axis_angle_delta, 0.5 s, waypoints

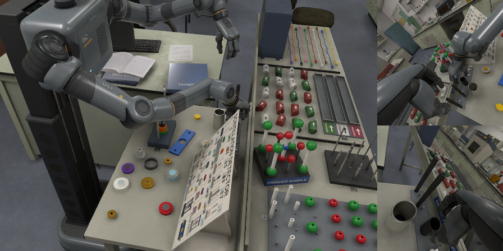R 626 145 90, 0 0 -100, 70 72 0, 49, tips 17 14 123, 26 79 125, 6 80 125, -13 41 67. L 547 292 312, 1 0 -100, -76 65 -1, 36, tips 17 -21 124, 26 -73 125, 6 -73 125, -13 -40 66. Base. Camera 610 -923 958, -13 74 -66, 98 18 2

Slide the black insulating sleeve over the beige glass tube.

right position: 0.2 0.0 -3.9; gripper: 4.8; thumb: 0.0 0.0 0.0; index: 0.0 0.0 0.0; middle: 0.0 0.0 0.0; ring: 0.0 0.0 0.0
left position: 0.0 0.0 0.0; thumb: 0.0 0.0 0.0; index: 0.0 0.0 0.0; middle: 0.0 0.0 0.0; ring: 0.0 0.0 -0.1
base: 0.0 0.0 0.0
